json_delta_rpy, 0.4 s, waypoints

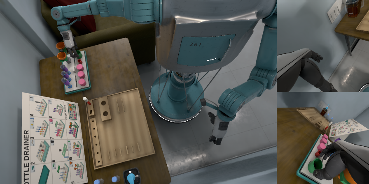R -67 -665 828, 1 0 -100, 99 10 1, 45, tips 15 17 125, 24 77 125, 6 77 125. L 421 37 881, -28 0 -96, -96 0 28, 96, tips 15 12 123, 21 -106 124, 4 -106 125. Base. Camera 592 -231 1717, -39 -6 -92, 1 100 -7

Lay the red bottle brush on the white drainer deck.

{"right": {"position": {"x": 36.0, "y": 11.3, "z": 34.1}, "grip": 0.34, "thumb": {"thumb_x": 0.0, "thumb_y": 6.0, "thumb_z": 0.0}, "index": {"index_x": 0.0, "index_y": -5.0, "index_z": 0.0}, "middle": {"middle_x": 0.0, "middle_y": -5.0, "middle_z": 0.0}}, "left": {"position": {"x": 0.3, "y": 0.1, "z": -0.1}}, "base": {"forward": 0.0, "left": -0.1, "turn_left": 0.0}}
